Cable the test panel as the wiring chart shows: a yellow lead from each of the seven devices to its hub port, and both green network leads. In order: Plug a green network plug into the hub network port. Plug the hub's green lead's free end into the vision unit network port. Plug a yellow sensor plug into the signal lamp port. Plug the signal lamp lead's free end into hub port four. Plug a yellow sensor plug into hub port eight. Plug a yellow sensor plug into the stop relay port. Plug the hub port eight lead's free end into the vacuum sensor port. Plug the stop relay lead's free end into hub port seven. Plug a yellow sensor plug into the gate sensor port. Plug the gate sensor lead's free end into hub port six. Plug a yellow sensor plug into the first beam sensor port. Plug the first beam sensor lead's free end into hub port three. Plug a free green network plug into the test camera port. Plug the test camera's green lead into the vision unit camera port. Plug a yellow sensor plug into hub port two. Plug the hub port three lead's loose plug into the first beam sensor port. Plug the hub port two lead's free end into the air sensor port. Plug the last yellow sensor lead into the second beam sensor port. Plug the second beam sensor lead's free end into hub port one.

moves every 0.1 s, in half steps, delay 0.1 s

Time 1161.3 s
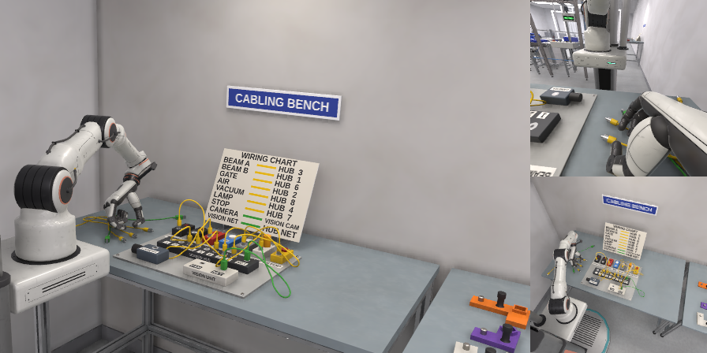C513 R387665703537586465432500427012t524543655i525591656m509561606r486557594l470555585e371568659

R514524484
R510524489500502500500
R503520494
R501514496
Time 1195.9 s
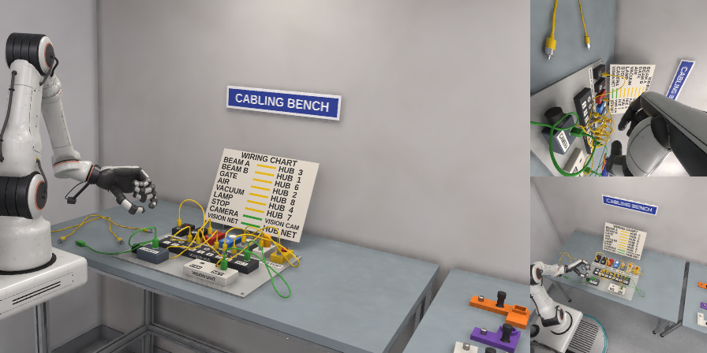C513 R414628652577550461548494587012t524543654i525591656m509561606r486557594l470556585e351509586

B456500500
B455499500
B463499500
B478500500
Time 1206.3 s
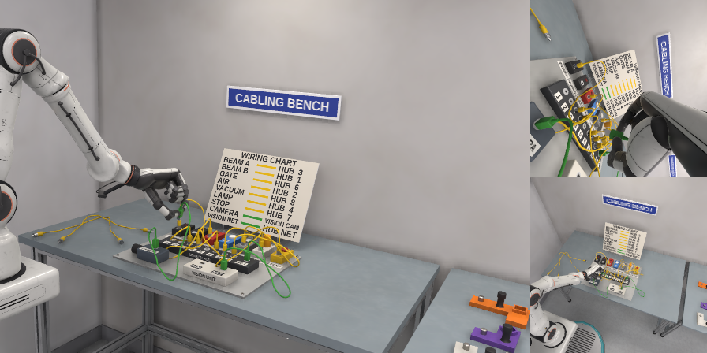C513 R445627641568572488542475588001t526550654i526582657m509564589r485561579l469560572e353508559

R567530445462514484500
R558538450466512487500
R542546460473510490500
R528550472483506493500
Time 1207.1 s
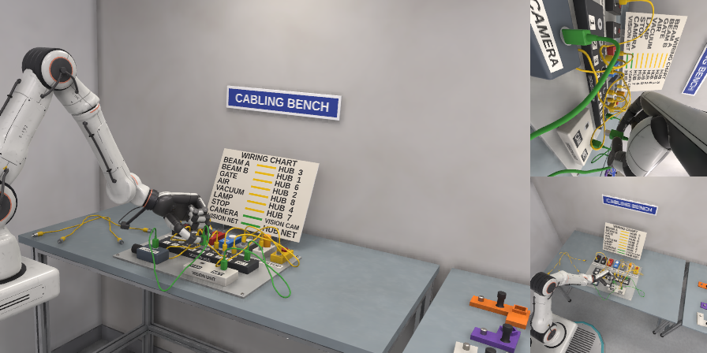C513 R464643624573552456551500586001t526550654i526582657m509564589r485561579l469560572e368518577

R498524498t501514493i503485492m500501499r500501499
R498516498t500510496i502489495
hold
R498502498t500511495
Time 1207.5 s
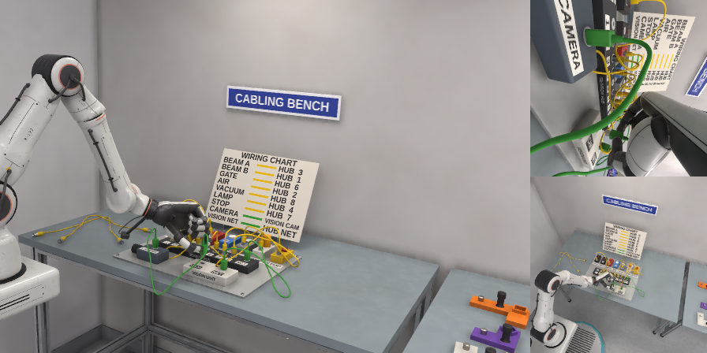C513 R464649624574552456551500586002t526550654i526582657m509565588r485562579l468560571e371522581

Rm500499501l501500501
hold
hold
R498502498502498500500
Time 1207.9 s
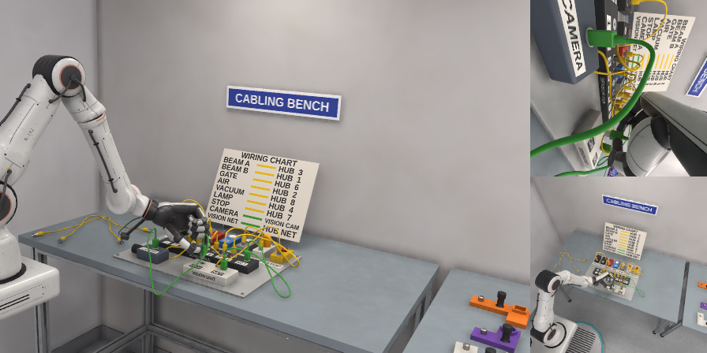C513 R464650624574552456551500586001t525550654i526582657m509564589r485562579l468560572e371522581

R498508500
R498514500502498498500
R498514500505496497500
R498512498
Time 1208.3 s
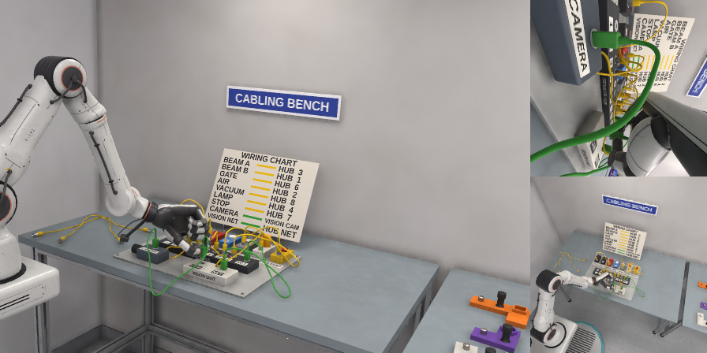C513 R463652624574552458550499587001t525550654i526582657m509564589r485562579l469560572e372523582

R498510498
R500508498
R500508498
R500508498
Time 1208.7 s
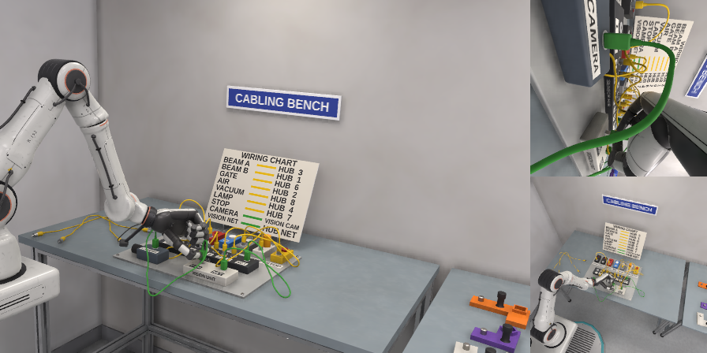C513 R463654624575552460549497587001t525550654i526582657m509564589r485562579l469560572e374524584

R498508498t501512495i502487494r500499500
R498510498t502514493i503485492
R499512496t502517492i503483490
R499512496t503519491i504481489
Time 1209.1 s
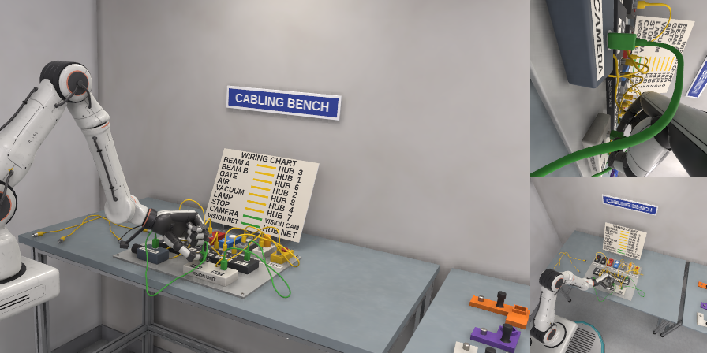C513 R464656625575552460549497587001t524550654i526582657m509564589r486561579l469560572e374525585

R499514496t503521490i504479488
R499516496t504523488i505477486
R499518494
R499520494
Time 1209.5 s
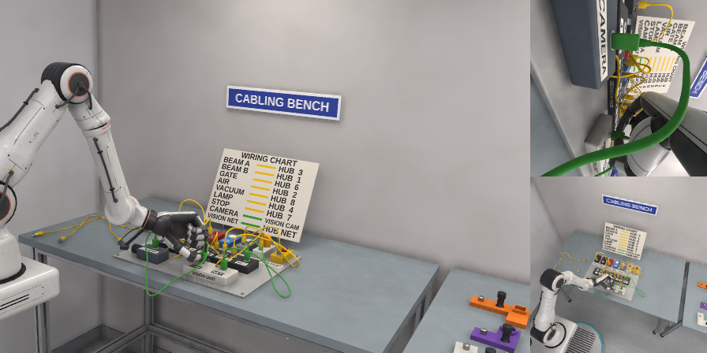C513 R464657625576552460549497587001t522551654i527582657m509564589r486561579l469560572e375526586

hold
R501518494
hold
hold
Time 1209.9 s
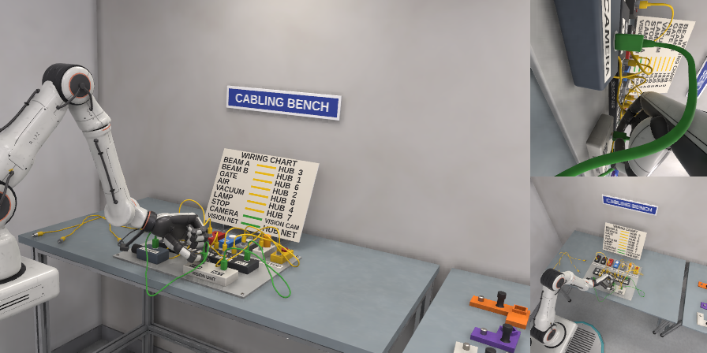C513 R464658625576552460549496587001t520551654i526582657m509564589r486561579l469560572e376527586

R499512494
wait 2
R499514492
R497516492
R495518491
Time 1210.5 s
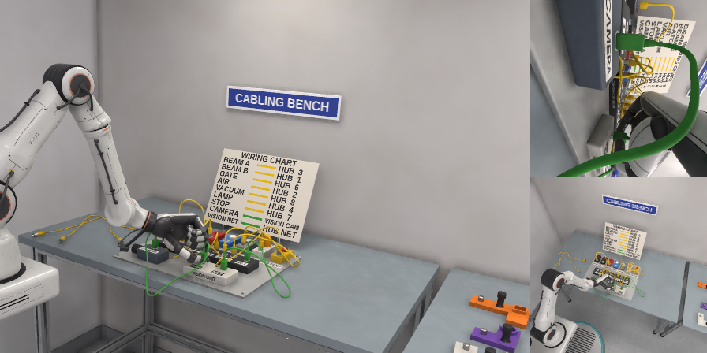C513 R464658625576552460549496587001t520551654i526582657m509564589r486561579l469560572e376527586

hold
R498516490
hold
R497514492
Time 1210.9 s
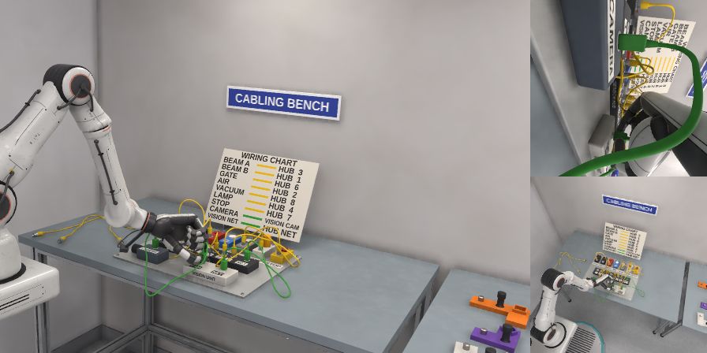C513 R463658625576552460549496587001t520551654i526582657m509564589r486561579l469560572e376527587

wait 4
R497510492
hold
hold
Rt506520490i504479488m500500501r500500501l501499501
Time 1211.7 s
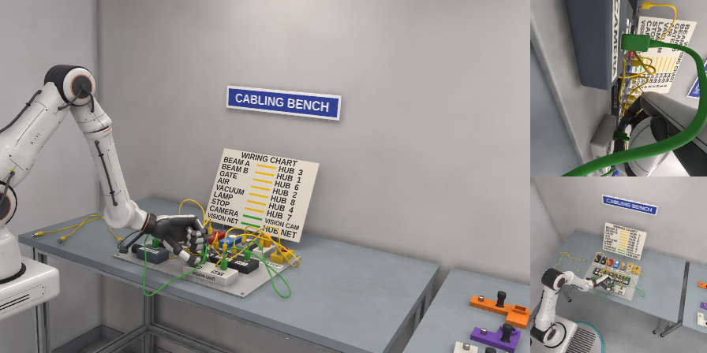C513 R463659625576552460548496587001t521551654i526582657m509564589r486561579l469560572e376528587

R497508492t505509495i502491493m500499507r500499502l501498505
Rt504496500i499505498m500497511r500497507l501497509
Rt503491502i498510500m500499509r500497512l501498507
Rt502489502i498510501m500500505r500498510
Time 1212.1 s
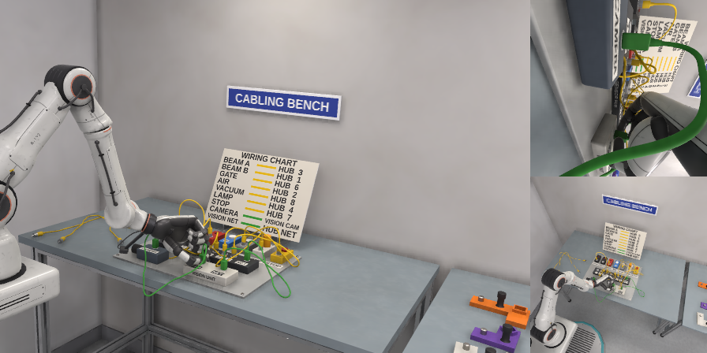C513 R463660624575552460549497587002t524550653i526585655m509561598r486559585l469557579e376528587

Rt502490502m500500503r500499506l500500502
Rt502492501i499502500m499500506r500500503l500500502
Rt503495502i500499500l500500502
Rt503496502r500500501l501500502
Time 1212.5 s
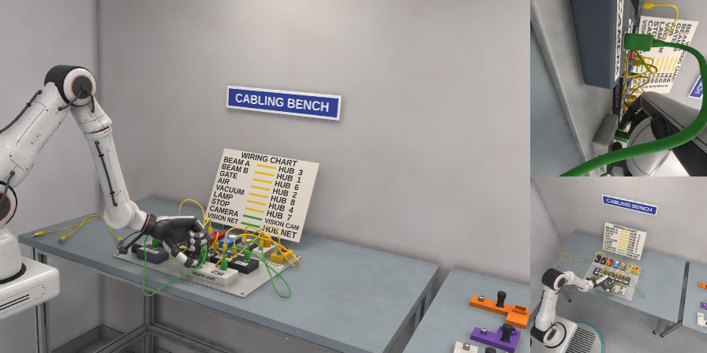C513 R463660624575552460549497587016t523540654i524593657m509561604r486557593l469556582e376528587

R499500496
R499498496t503498502l501499502
R499498496t503499502
R496496497t503500501
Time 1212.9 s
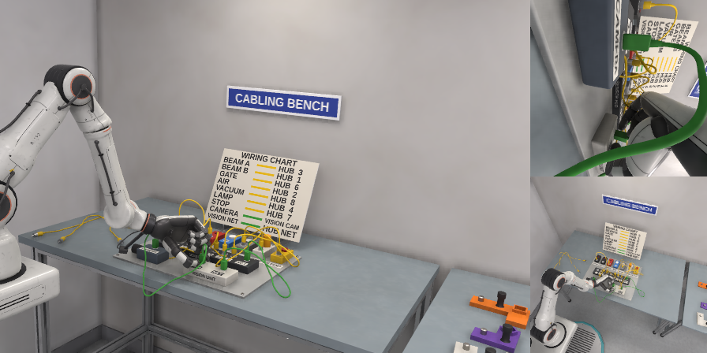C513 R463659624575552460549497587017t524539655i524593657m508562605r486557594l470556584e376528587

R494494499
R488490502t502501500
R481482507
R476468511t498502499
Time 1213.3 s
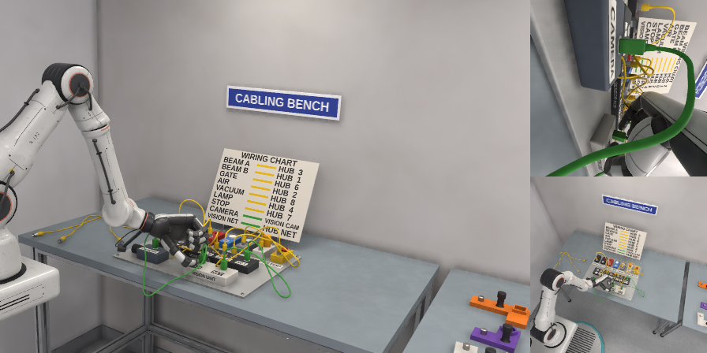C513 R461658624575552460549497587016t527539656i524593657m508562605r486557594l470555585e375527586

R476452511t498502499
R481436507
R485424506
R489428504
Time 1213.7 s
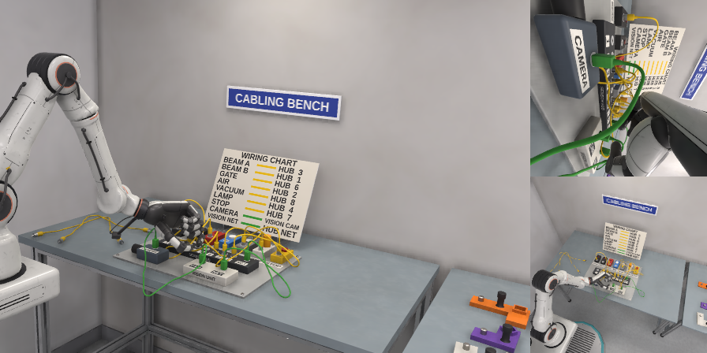C513 R457647627576552460548497587014t525541655i524593657m508562605r486557594l470555585e368521581

R493446503
R496468501
R498486498
R500496498
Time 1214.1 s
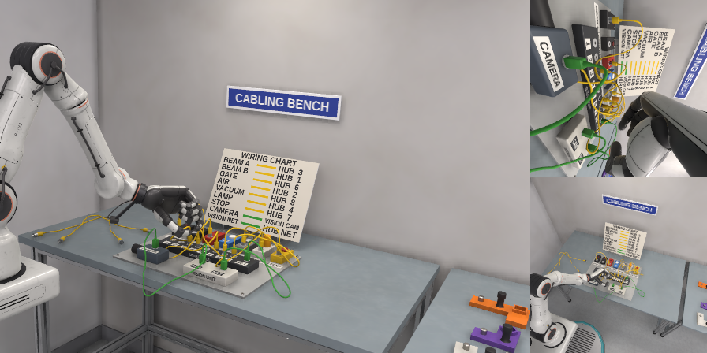C513 R455637628575552460548497587014t525541655i524593657m508562605r486557594l470555585e362515574

hold
hold
R499490506505498497500
R497478518509496495500t500502499i501496499m500500498r500500498l500501498
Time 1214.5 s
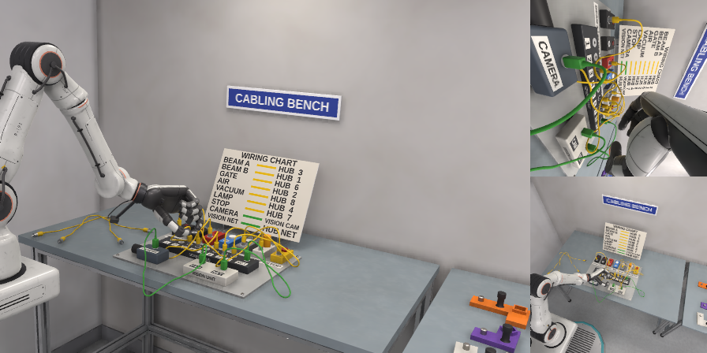C513 R455636628575552460549497587014t525541655i524593657m508562605r486557594l470555585e362515573

R493462531515492492500t499500500i500499500m501500500r500500499l501500500
R489450545520486487500t499502499i500497499m500500499r500500498l500500499
R485440558527482484500t500499500i500499500m500500501r500500501l500500501
R482434566533478485500t500502499i500497499m500500499r500500499l500500499
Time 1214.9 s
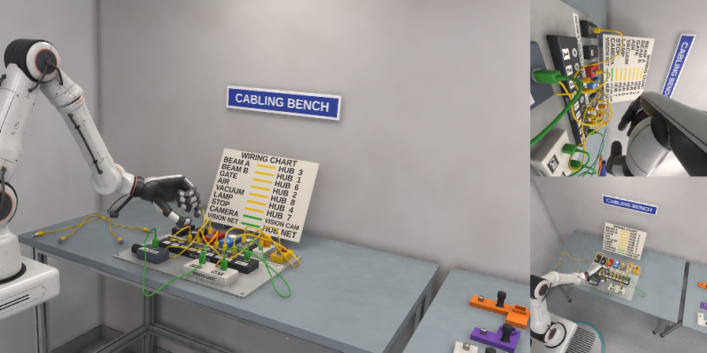C513 R454627637582550473541482590012t524543654i525590656m509561604r486557593l470555584e359513571

R478432569535474485500t500500501i500500501m500501501r500500501l501500501
R473438571535474485500
R469448570534472487500
R466456568534470489500m500500501
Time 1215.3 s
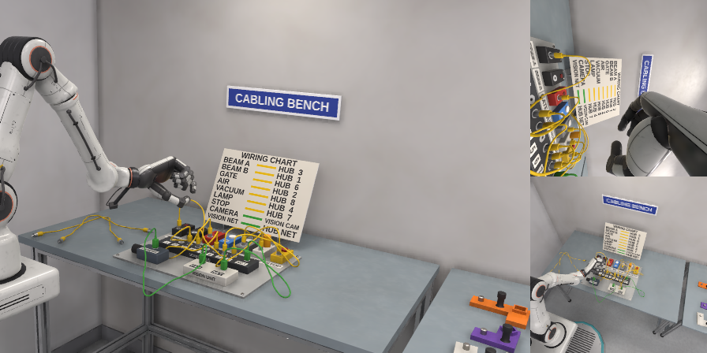C513 R449613654590544500521456587012t524543655i525590657m509562605r486557594l470555584e357512569

R462464565532468491500
R458472563531466493500
R455482560531464494500
R451490559529462496500
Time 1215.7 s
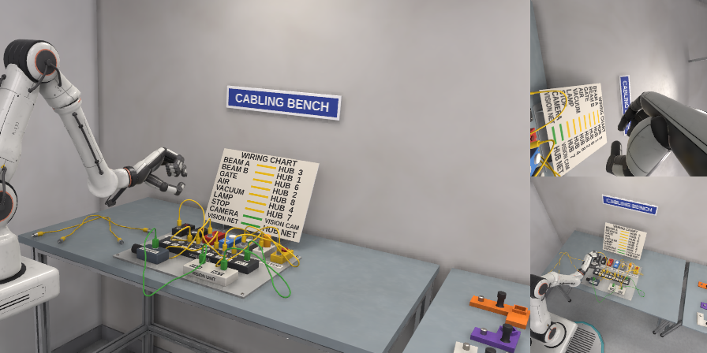C513 R441606670589535531499436577012t524543655i525590657m509562605r486557594l470555585e359513572

R445496559529460496500
R437502557527456498500
R431506557526452500500
R425506556524448502500
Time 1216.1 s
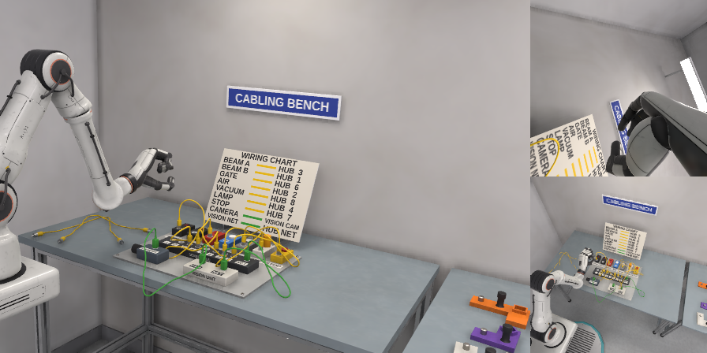C513 R427605685575525562477423559012t524543655i525590657m509562605r486557594l470555585e364519581

R417508553522444503500
R414506546520442503500
R411508541516440504500
R408506537512438504500
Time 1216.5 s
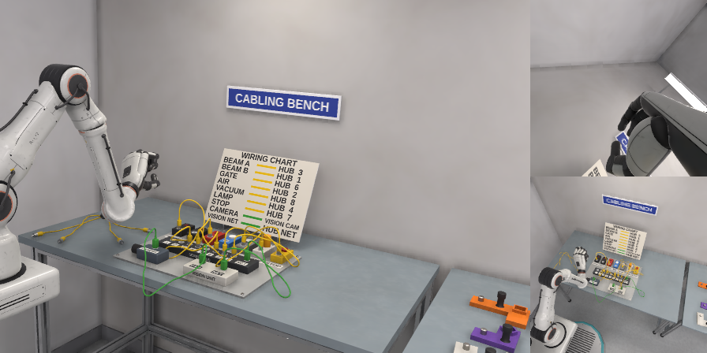C513 R407605698543514589460415533012t524543655i525590657m509562605r486557594l470555585e372527589

R407506529506438503500
R408506523501438504500
R409504517497438504500
R409504513492438501500
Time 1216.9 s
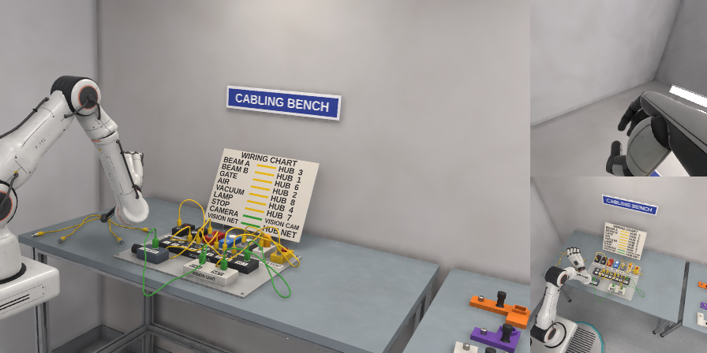C513 R385607705500512599453413511012t524543655i525590657m509562605r486557594l470555585e377535595

R410504507488440500500
R415504502484440500500
R418502496479442495500
R422502493475444492500
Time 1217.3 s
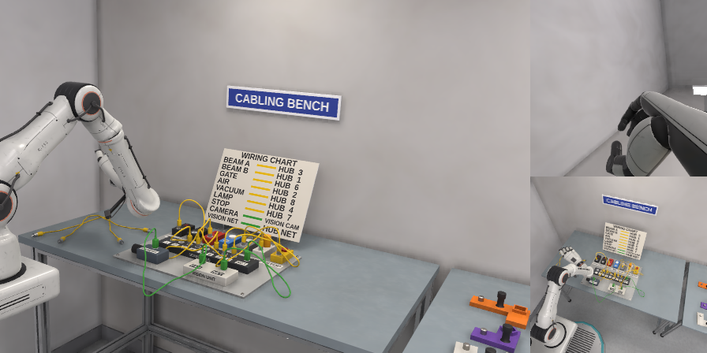C513 R364609706458522588450413498012t524543655i525590657m509562605r486557594l470555585e377539599

R429502490473446492500
R433502488470448487500
R440502485466452485500
R446502484464456483500
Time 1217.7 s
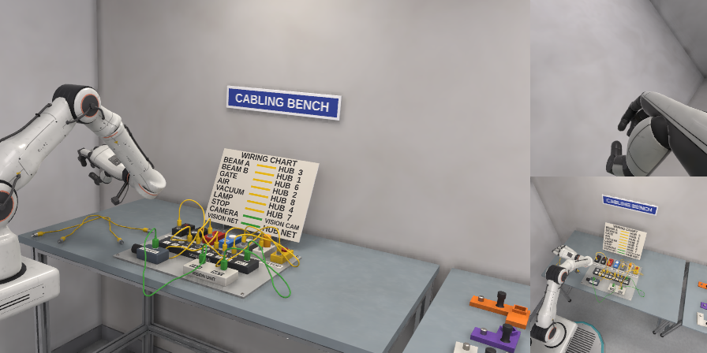C513 R347611703431543559445417496012t524543655i525590657m509562605r486557594l470555585e375541602

R454504483465460479500
R456508481463464476500
R462516480464468472500
R468524481462470470500
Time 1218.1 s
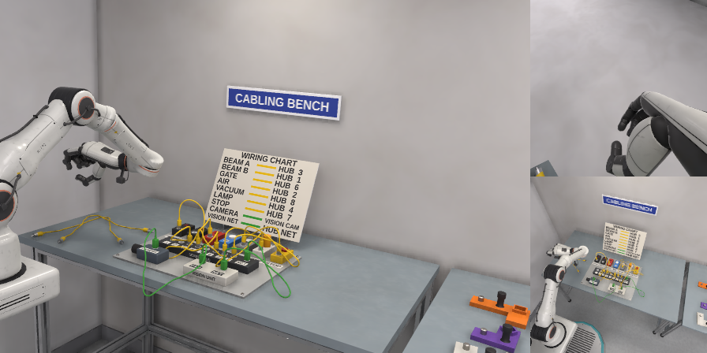C513 R336614698428566522433426500012t524543655i525590657m509562605r486557594l470555585e370543606

R476534484462474468500
R478544485463478464500
R484556486463480460500
R488566484464484458500
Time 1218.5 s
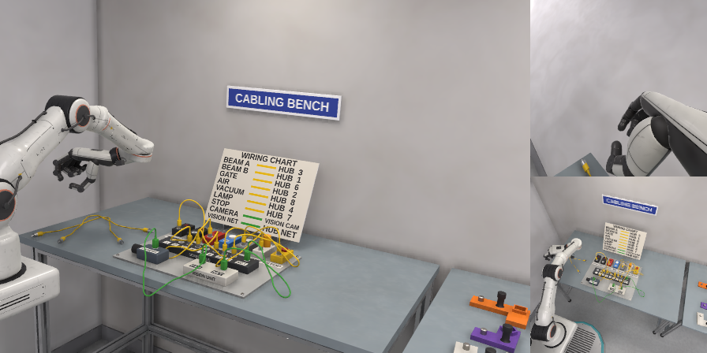C513 R332624693446583487416446505012t524543655i525590657m509562605r486557594l470555585e365549612

R492576487464488454500
R494580489467490453500
R497580492472492457500
R499580492479496463500
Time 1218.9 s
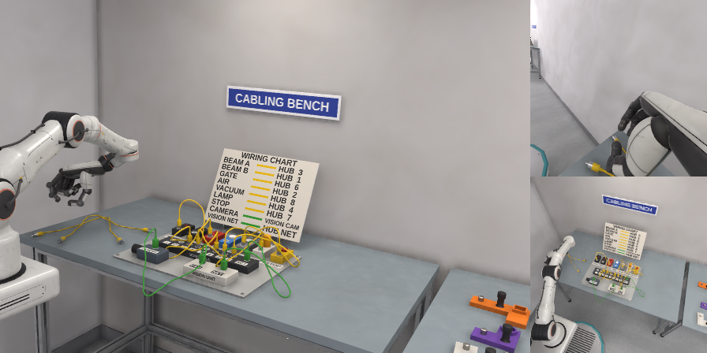C513 R332642689478588459403479507012t524543655i525590657m509562605r486557594l470555585e358562620

R501574490486498470500
R501566490491498478500
R501552490498498490500
R499540490501500496500
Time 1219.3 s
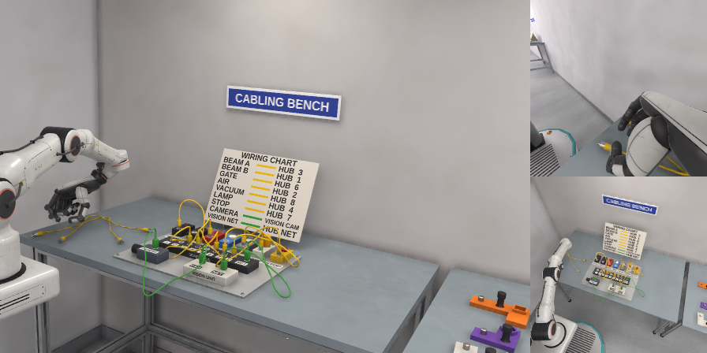C513 R333658687496585448400499506012t524543655i525590657m509562605r486557594l470555585e354574625

R501526492
R501516496
R501506496
hold
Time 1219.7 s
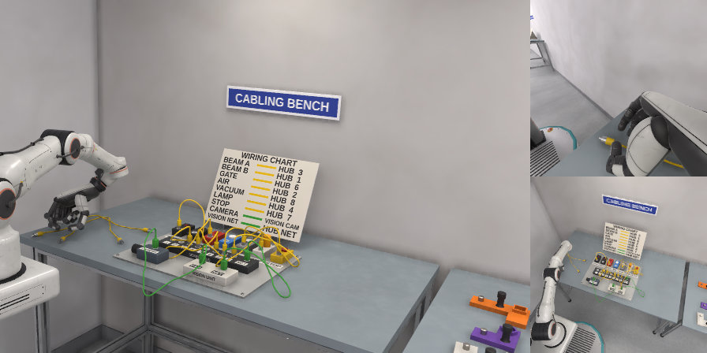C513 R333663686497585448400500506012t524543655i525590657m509562605r486557594l470555585e353576625

hold
hold
hold
hold
R501504490
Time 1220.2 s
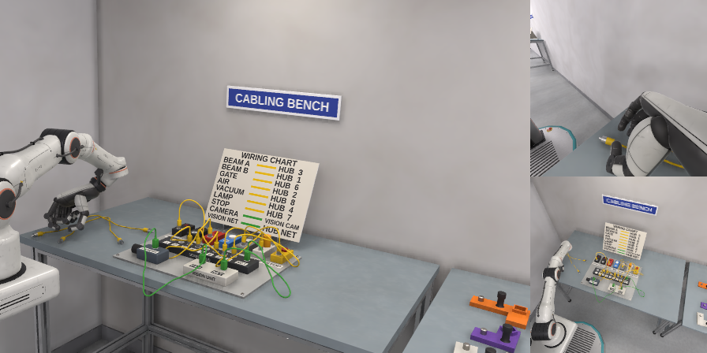C513 R333663686497586448400500506012t524543655i525590657m509562605r486557594l470555585e353575625

R500512484500498500500
R502520476502496500500
R502524476
R501522482
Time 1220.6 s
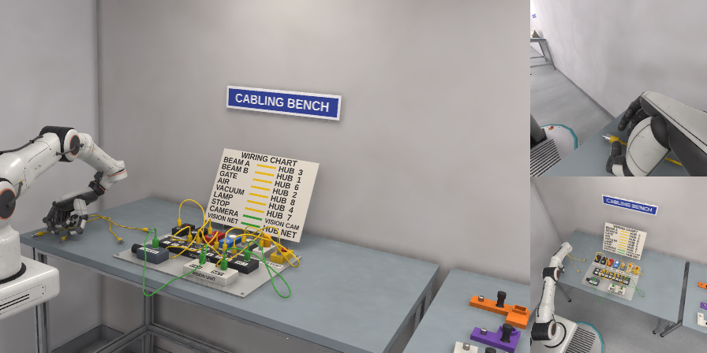C513 R333667683498586449400500504012t524543655i525590657m509562605r486557594l470555585e353573625

R501520490
R501516494
R500510498
hold
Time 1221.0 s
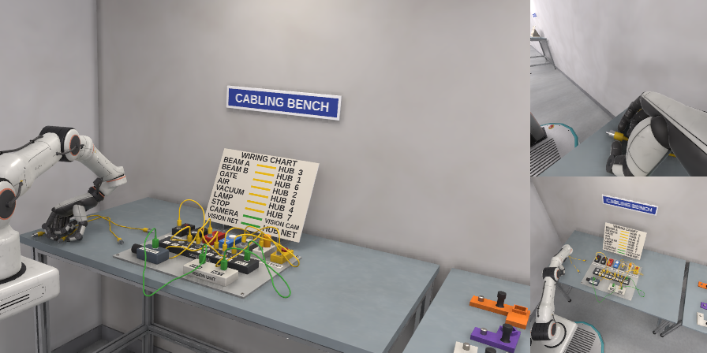C513 R333671681497586449400500504012t524543655i525590657m509562605r486557594l470555585e353573625

hold
Rt500503500i500497500
Rt500505500i501495500
Ri500495500
R501500496t499503500i500495500
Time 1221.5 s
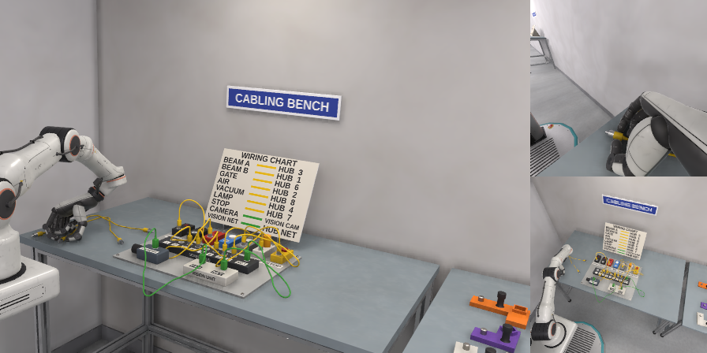C513 R333672681498586449400500504007t525546655i525587657m509562605r486557594l470555585e353574625

Rt499502500i500495500
Rt499502500i501495500
Rt500503500i501495500
Rt499500499i500499499
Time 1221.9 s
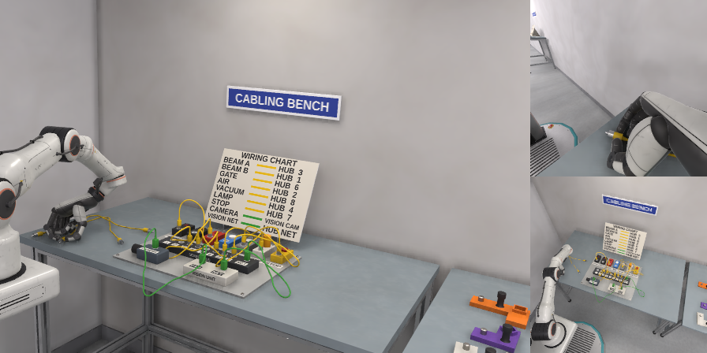C513 R333672681498586449400500504002t525548655i526582657m509562605r486557594l470555585e353573625

Rt500502498i500497497m500500497r500500497l500500498
Rt500505497i501495496m500499495r500500496l501500496
Rt500504498i501496498r500500496
Rt500503500i500498500m500500495r500500496l501501496
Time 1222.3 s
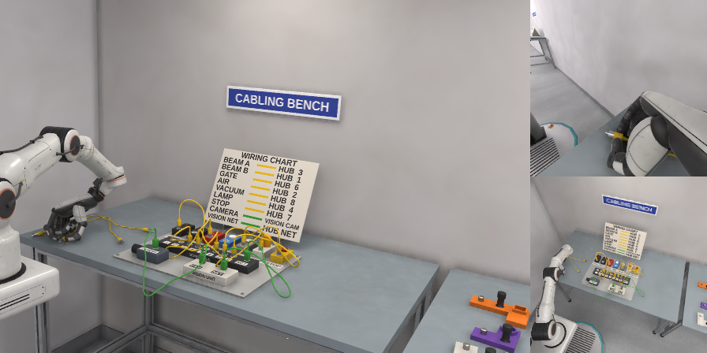C513 R333672681498586449400500504001t525549654i526581656m509561602r486557591l470556582e353574625

Rt500502500m500500495r500500496l500501496
Rr500500496
Rm500501497r500501497l500501497
Rt500503499i501497498r499502498l500501499
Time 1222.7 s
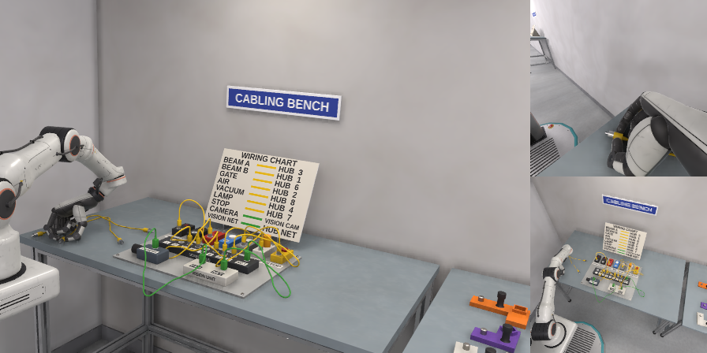C513 R333672681498586449400500504001t525549654i526581657m509561596r486557586l470557577e353574625

R500496498t500506498i501494497l500501499
R500492498t501510496i502490495m500501498r499502498l500501499
R501480496m500501496r500501497l500501497
R501466496t501510496i502490495r500501497
